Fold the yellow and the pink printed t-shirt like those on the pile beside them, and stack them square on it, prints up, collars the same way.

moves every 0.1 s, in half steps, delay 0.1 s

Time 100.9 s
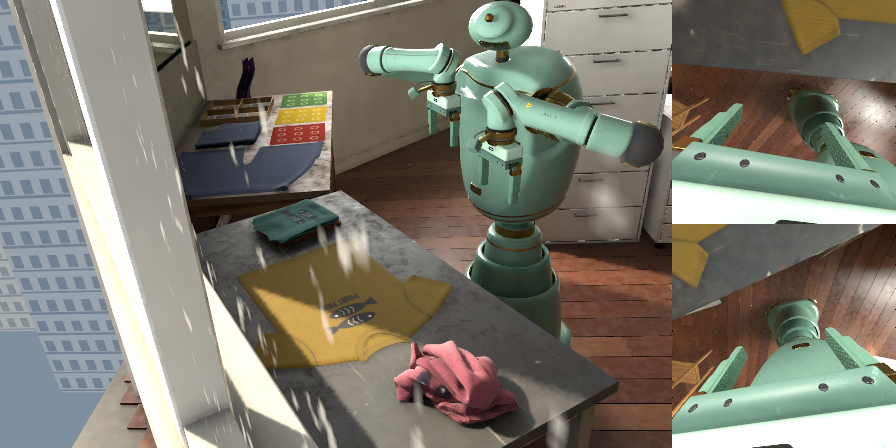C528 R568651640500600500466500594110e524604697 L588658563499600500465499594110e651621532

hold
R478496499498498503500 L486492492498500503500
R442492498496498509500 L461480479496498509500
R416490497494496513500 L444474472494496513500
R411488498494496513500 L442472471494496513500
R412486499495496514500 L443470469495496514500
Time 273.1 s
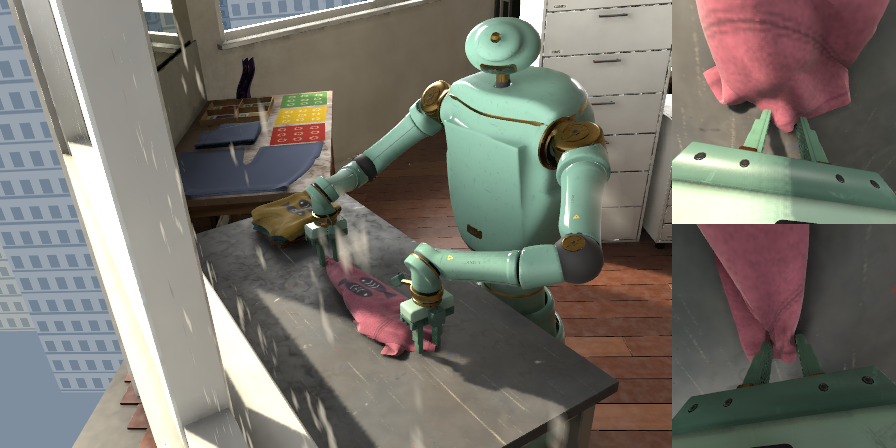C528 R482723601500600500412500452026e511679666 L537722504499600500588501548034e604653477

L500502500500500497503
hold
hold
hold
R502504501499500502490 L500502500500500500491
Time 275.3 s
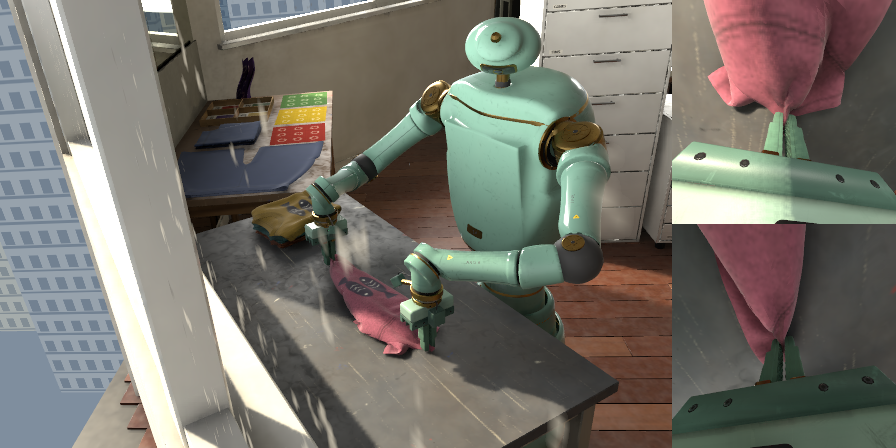C528 R482723601500600500412500452006e511679666 L537722504500600500588500548005e603653477

hold
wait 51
R502472501 L500472500
R502440501 L500440500500500500500
R505424503496500499500 L503422500502500504500
R507420507493500500500 L506422499503500507500
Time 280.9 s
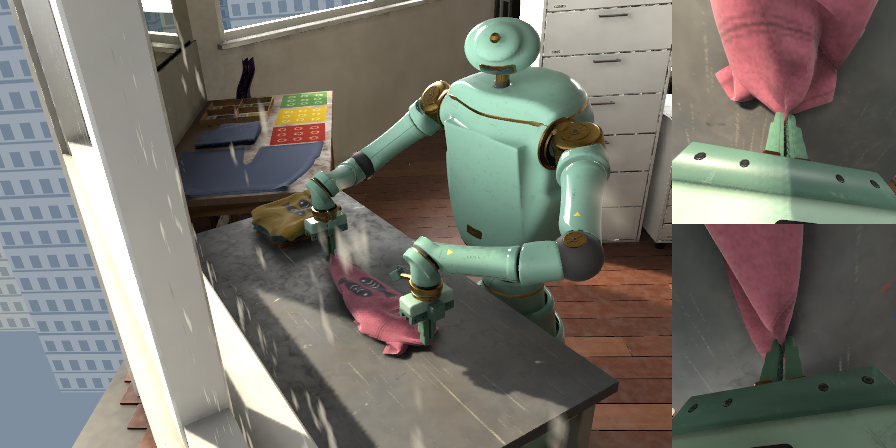C528 R482717601500600500412500452005e509676667 L537716504500600500588500548003e604650476

R509420509492500501500e481462523 L506422502504500508500
R509420509490500500500e482462522 L505422503505500506500
R509420509490498500500e481458523 L504422501505500506500
R507420507490498500500e481454521 L504422501504500508500
R507420507490500500500e482452519 L504422501504500508500
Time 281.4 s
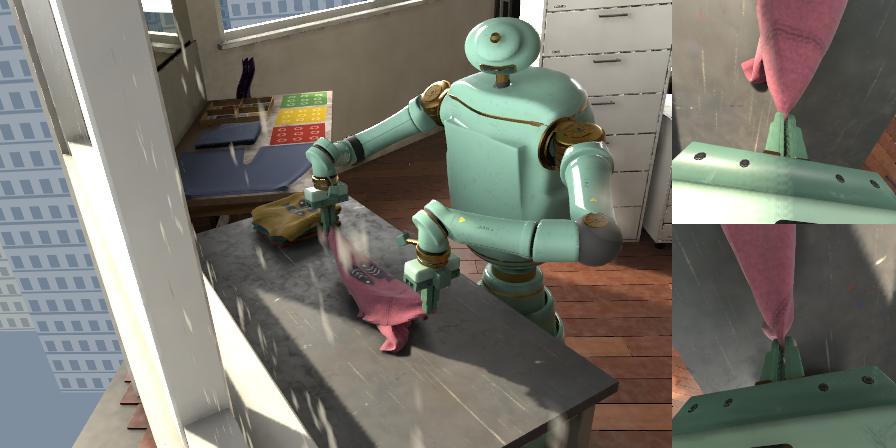C528 R484696603499600492412495452005e503665673 L539695504492600504588505548003e609640472

R509418509491500499500e484450518 L506422502504500508500
R510420507491500499500e486450517 L506422502505502506500
R510420507492500501500e488452516 L506422502504502508500
R515424510492498501500e492454519 L512424504504500508500
R522426513490498503500e495456521 L520428509503500510500
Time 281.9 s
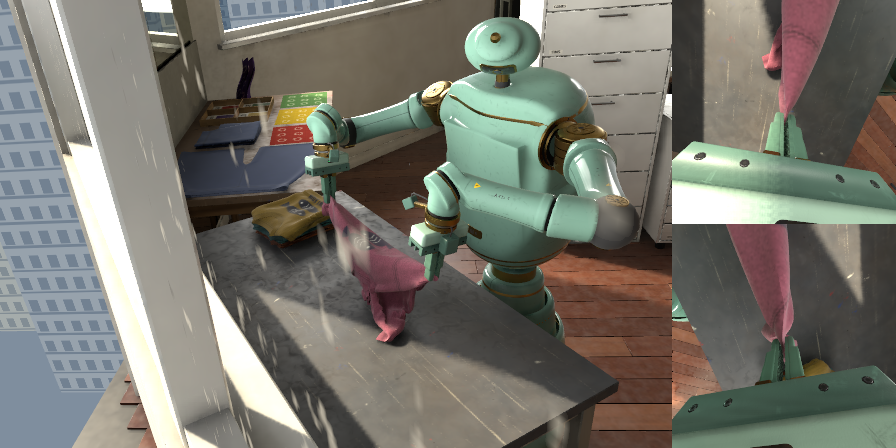C528 R486675604498599483412490453005e499652678 L540673504485599508588510547003e614630470

R524428515492498504500e497456522 L524428512501500508500
R524428515492500504500e497454518 L524428512501502508500
R524428515492500501500e499456519 L524428512501502508500
R524428515492498501500 L524428512501502508500
R524428515492498504500e504446522 L524428512501500508500
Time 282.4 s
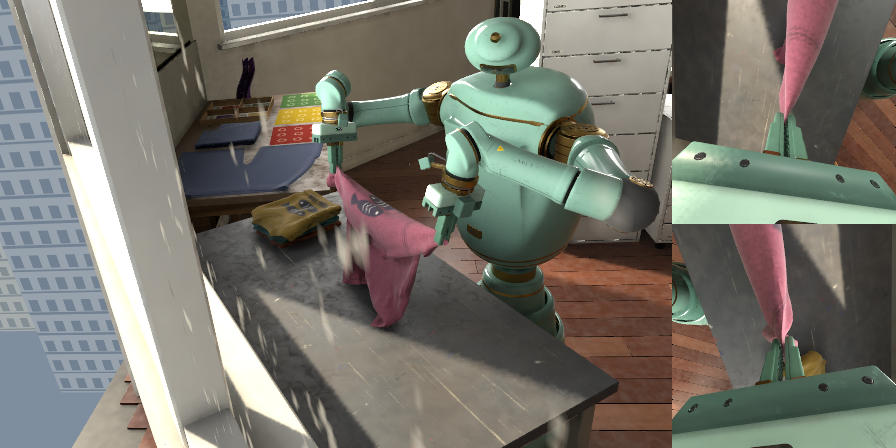C528 R491655608495597475413483453005e498639683 L546654507476597510587517546003e620622469

R524428515492498504500e507442522 L524428512501500508500
R524428515490498503500e507450517 L524428512501500508500
R524428515490498503500 L524426512501502508500
R522428513492498504500 L524428512503502510500
R524426515493500503500e511448513 L524428512502502511500
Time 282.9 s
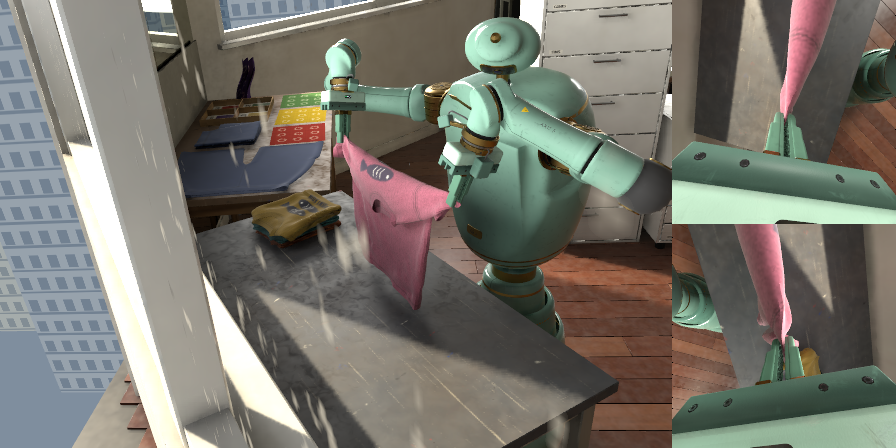C528 R498636612492594467415476453005e500626689 L552634510468594511586523546003e625614470

R524428515492500501500e512452514 L524426512500500510500
R522434513490498503500e511458513 L522432511501500508500
R514458508 L513458506
hold
L500500500
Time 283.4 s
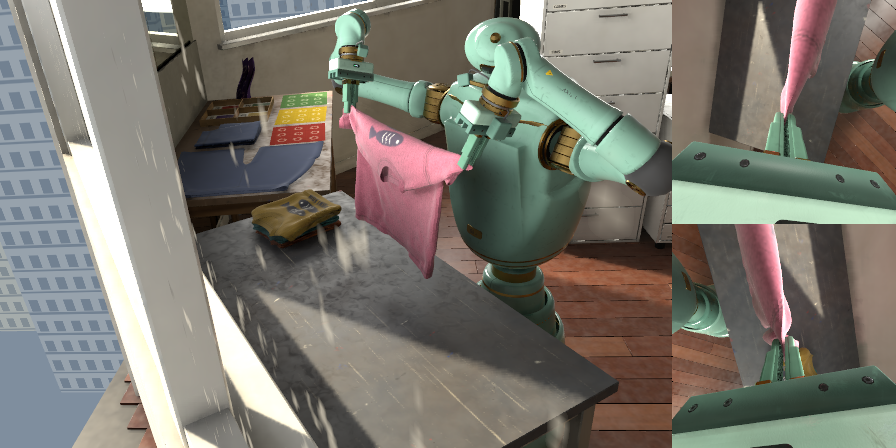C528 R503618615489591460416470455005e503615691 L558617513461591513584529546003e629607472

hold
hold
L502498501
hold
hold
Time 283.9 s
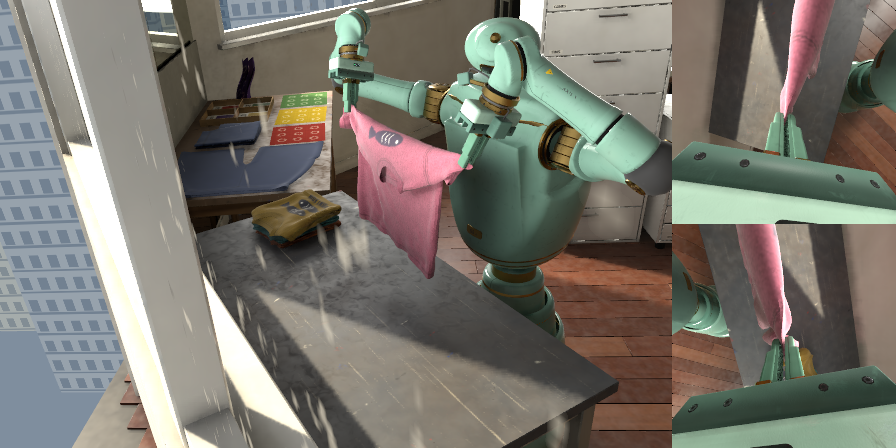C528 R503618615489591461416471454005e503615691 L558617513461591513584529546003e629607472

hold
hold
hold
hold
hold
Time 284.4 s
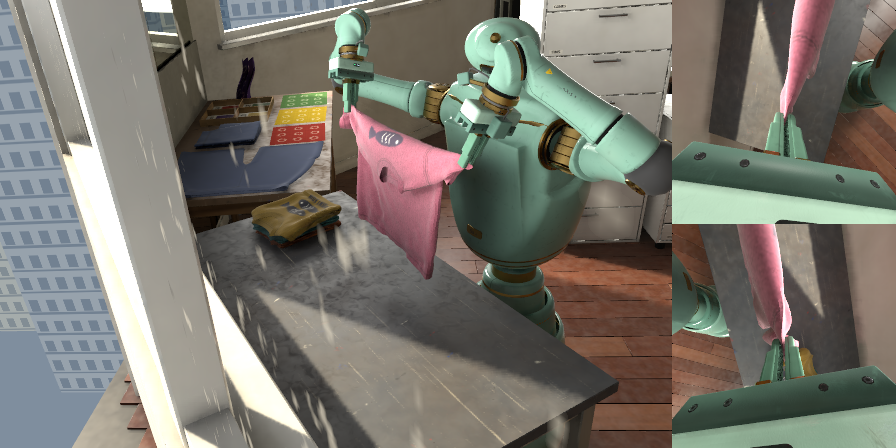C528 R503618615489591461416471454005e503615691 L558617513461591513584529546003e629607472

hold
hold
hold
hold
hold
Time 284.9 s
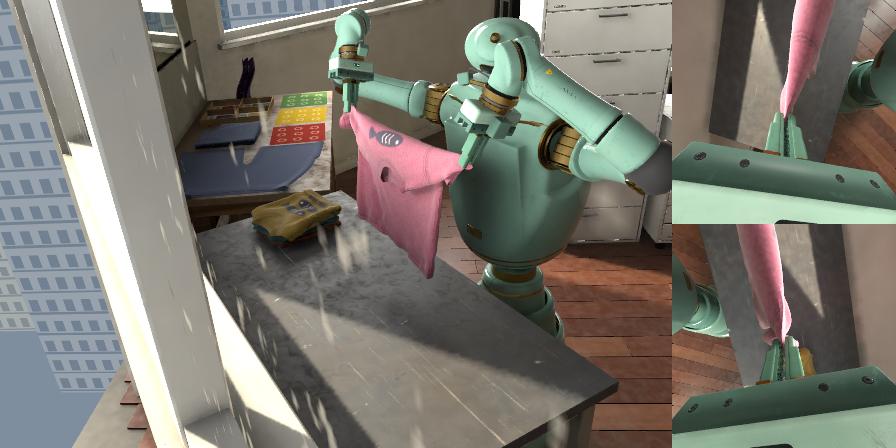C528 R503618615489591461416471454005e503615691 L558617513461591513584529546003e629607472

hold
hold
hold
hold
hold
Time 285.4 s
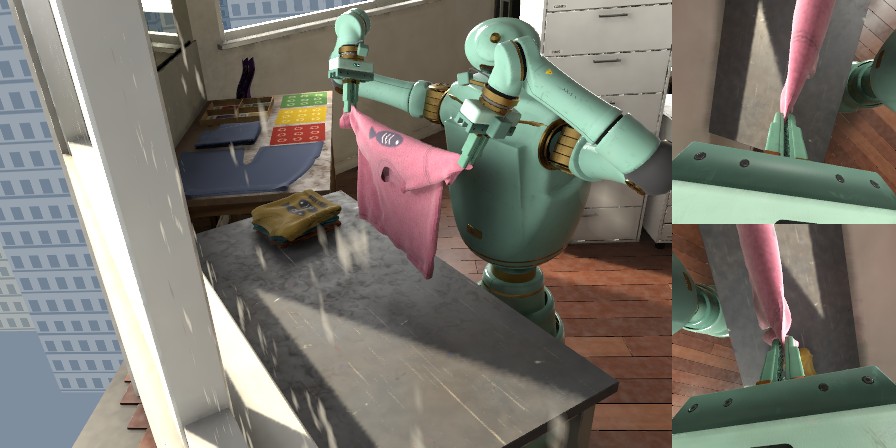C528 R503618615489591461416471454005e503615691 L558617513461591513584529546003e629607472

hold
hold
hold
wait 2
R508524506504502501500 L509524504497500498500
R517548510507502500500 L517548510495498494500
